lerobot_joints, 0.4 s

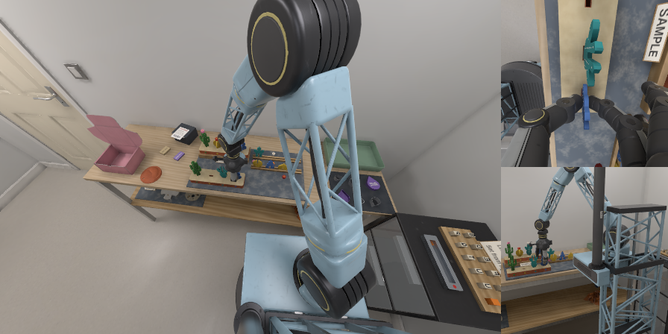R joints -34 29 3 123 -7 26 47, 505 318 899, 5 0 -100, 100 -6 5, 3, tips 0 -14 176, 30 96 176, 0 12 179, -30 96 176. Torso joints 508. Camera 13 209 1650, 59 4 -81, 7 -100 0
{"j1.pos": -33.8, "j2.pos": 29.4, "j3.pos": 3.1, "j4.pos": 122.6, "j5.pos": -7.5, "j6.pos": 26.2, "j7.pos": 46.8, "grip.pos": 2, "thumb_x.pos": 0.0, "thumb_y.pos": -13.7, "thumb_z.pos": 175.7, "index_x.pos": 30.3, "index_y.pos": 96.1, "index_z.pos": 176.0, "middle_x.pos": 0.0, "middle_y.pos": 12.1, "middle_z.pos": 178.9, "ring_x.pos": -30.3, "ring_y.pos": 96.0, "ring_z.pos": 176.0, "t1.pos": 508.2}

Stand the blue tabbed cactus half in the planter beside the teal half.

{"j1.pos": -33.8, "j2.pos": 29.7, "j3.pos": 3.1, "j4.pos": 122.5, "j5.pos": -7.5, "j6.pos": 26.1, "j7.pos": 46.8, "grip.pos": 5, "thumb_x.pos": 0.0, "thumb_y.pos": -18.1, "thumb_z.pos": 175.7, "index_x.pos": 30.3, "index_y.pos": 98.5, "index_z.pos": 174.7, "middle_x.pos": 0.0, "middle_y.pos": 16.6, "middle_z.pos": 178.6, "ring_x.pos": -30.3, "ring_y.pos": 98.5, "ring_z.pos": 174.7, "t1.pos": 508.1}
